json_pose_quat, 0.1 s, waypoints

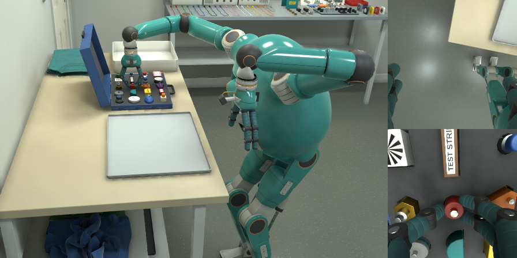R 494 -429 44, -1 2 -100, -99 14 1, 17, tips 0 -17 146, 12 16 147, -12 16 147. L 325 425 211, 1 0 -100, 0 -100 0, 126, tips 0 75 145, 12 -74 147, -12 -74 147. Base. Camera 832 1477 827, -29 -84 -46, -95 30 4
{"right": {"position": [0.494, -0.429, 0.044], "rotation": [0.002, -0.655, 0.756, 0.009], "gripper": 0.017, "thumb": [0.000, -0.017, 0.146], "index": [0.012, 0.016, 0.147], "middle": [-0.012, 0.016, 0.147]}, "left": {"position": [0.325, 0.425, 0.211], "rotation": [0.000, -1.000, -0.001, -0.004], "gripper": 0.126, "thumb": [0.000, 0.075, 0.145], "index": [0.012, -0.074, 0.147], "middle": [-0.012, -0.074, 0.147]}, "base": [0.000, 0.000, 0.000]}

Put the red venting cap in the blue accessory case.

{"right": {"position": [0.494, -0.429, 0.041], "rotation": [-0.002, -0.655, 0.756, 0.007], "gripper": 0.002, "thumb": [0.000, -0.010, 0.143], "index": [0.012, 0.011, 0.145], "middle": [-0.012, 0.012, 0.145]}, "left": {"rotation": [0.000, -1.000, -0.001, 0.000]}}
